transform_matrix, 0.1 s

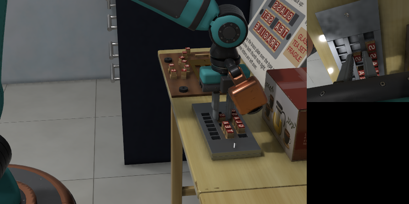R 697 20 40, 0 0 -100, 98 19 0, 21. Camera 613 -1014 606, -7 88 -46, 100 7 -2
matrix: -0.191 0.982 -0.004 0.697 0.982 0.191 0.003 0.020 0.004 -0.003 -1.000 0.040; gripper: 0.021

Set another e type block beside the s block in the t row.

matrix: -0.165 0.986 -0.004 0.697 0.986 0.165 0.004 0.030 0.004 -0.004 -1.000 0.067
